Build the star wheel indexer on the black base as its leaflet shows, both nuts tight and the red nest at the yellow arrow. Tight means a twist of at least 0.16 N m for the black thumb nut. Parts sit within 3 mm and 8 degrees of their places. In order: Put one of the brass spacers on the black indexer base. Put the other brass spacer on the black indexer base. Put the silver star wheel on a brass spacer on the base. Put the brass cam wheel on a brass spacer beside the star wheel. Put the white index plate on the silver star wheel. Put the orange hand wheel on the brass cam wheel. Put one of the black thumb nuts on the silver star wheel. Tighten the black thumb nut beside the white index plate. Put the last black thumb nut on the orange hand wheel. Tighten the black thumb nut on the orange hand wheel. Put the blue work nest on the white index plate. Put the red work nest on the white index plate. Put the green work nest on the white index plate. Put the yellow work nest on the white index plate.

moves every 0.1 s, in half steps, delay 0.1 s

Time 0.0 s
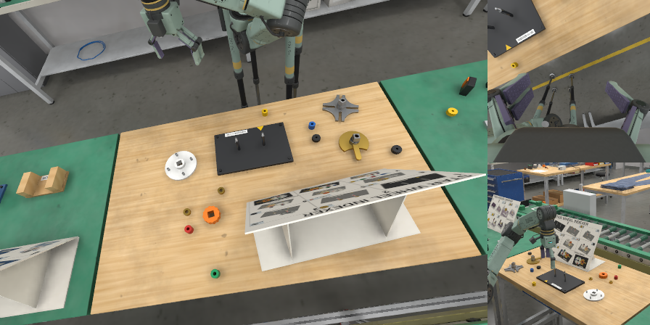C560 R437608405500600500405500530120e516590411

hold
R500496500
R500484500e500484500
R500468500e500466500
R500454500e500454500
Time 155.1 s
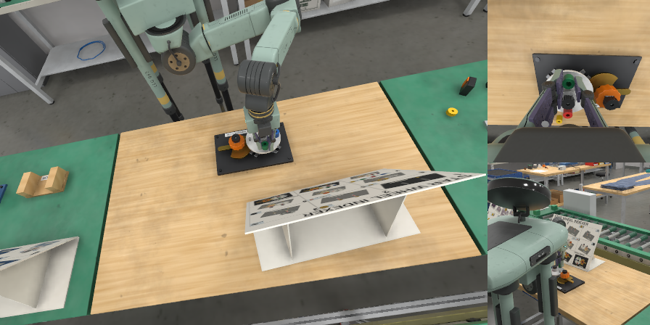C560 R495648349500600500401500485020e516601436

hold
hold
R500500500500500500524
hold
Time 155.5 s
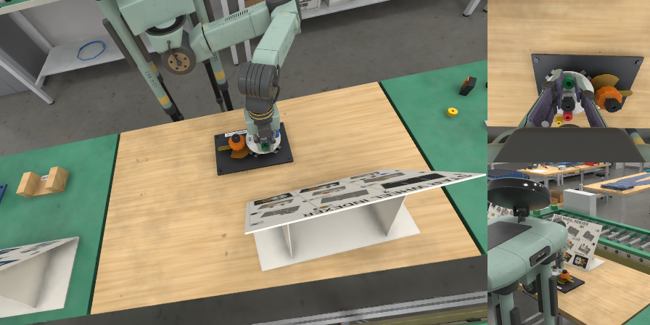C560 R495649349500600500401500485020e516601436

hold
hold
hold
hold
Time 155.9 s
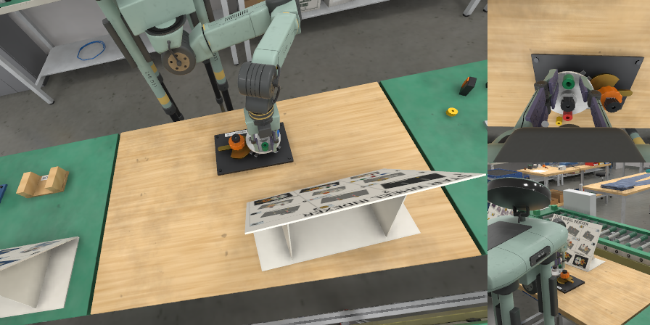C560 R495649349500600500401500485042e516601436

R500496500
R500472500
R502446506500498500500
R501434539500486500500
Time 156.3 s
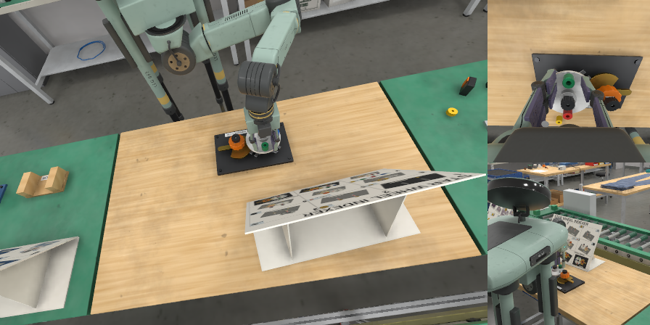C560 R495648349500600500401500485044e516600436

R502440578500474500500
R502460608500464500500
R502484625501458502500e463494629
R503506629501456502500e439478644
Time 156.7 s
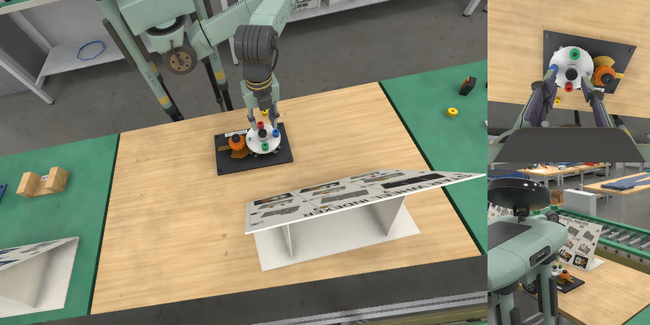C560 R495635363500600499405500469044e513595449

R503522626501456502500e425480642
R500552609503462500500e436512616
R499578583501472502500e452540587
R501580549501484502500
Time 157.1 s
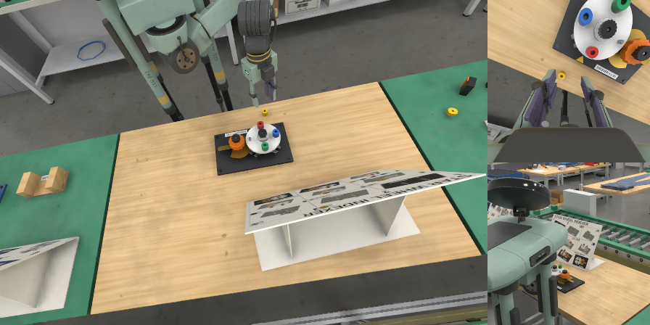C560 R496640388500600499418500442044e499594478

R500562520501492502500
R499536506
hold
R500500500
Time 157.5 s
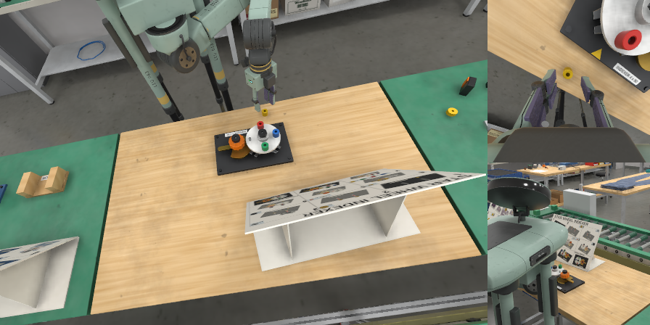C560 R496653395499600500423499436044e496601485

hold
R500504500
R500520500500500497500
R501536502
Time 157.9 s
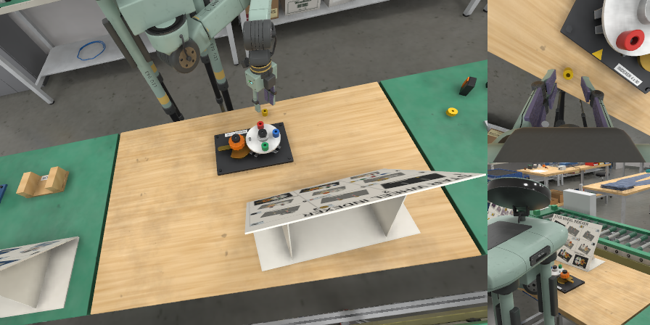C560 R496654395499600500423500436044e496601485

R501538502
R500530500
R500516500
hold
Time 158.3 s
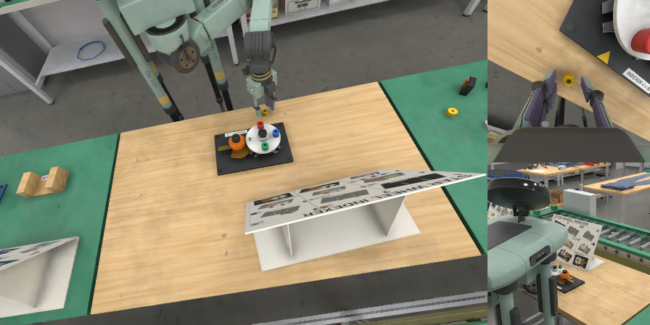C560 R496661395500600500423500436044e496604485

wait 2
R500500500500500500460
R500500500500500500460
R500500500500500500460
R499500498500500500461
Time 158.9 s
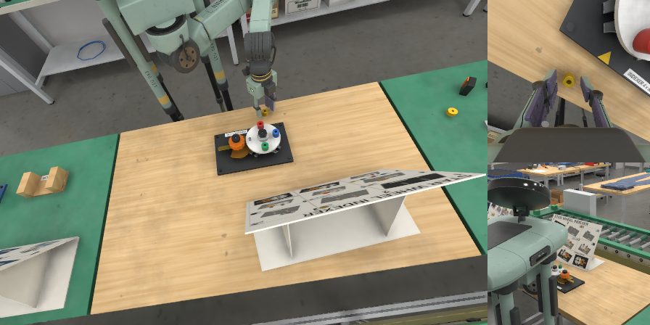C560 R496661395500600500423500436042e496605485

hold
hold
hold
hold
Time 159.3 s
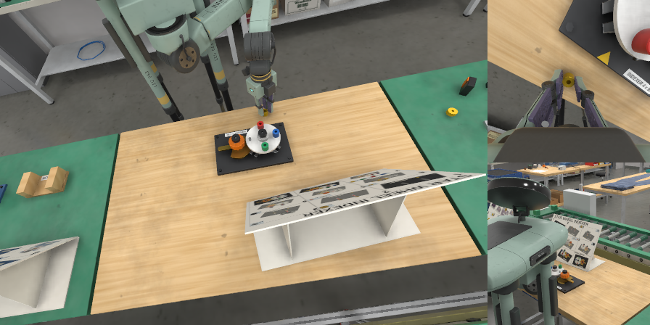C560 R496661395500600500423500436020e496604485

hold
hold
R500484500
R500456500
